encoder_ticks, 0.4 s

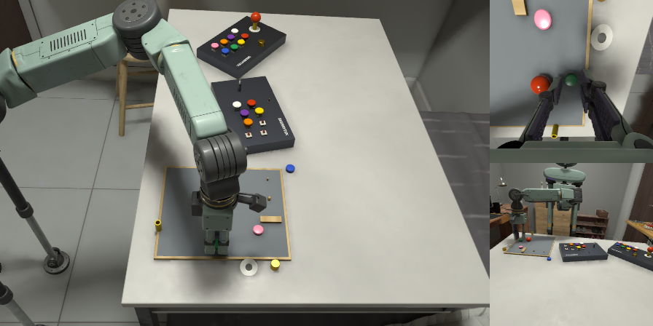R joints -17 107 93 93 73 86 -68, 695 -271 39, 0 0 -100, -11 -99 0, 30. Torso joints 575. Camera 649 -707 789, 13 64 -76, 99 -11 7
1853,3268,3108,3101,2877,3028,1271,30,575

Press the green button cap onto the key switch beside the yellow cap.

1854,3260,3117,3105,2886,3018,1268,13,575
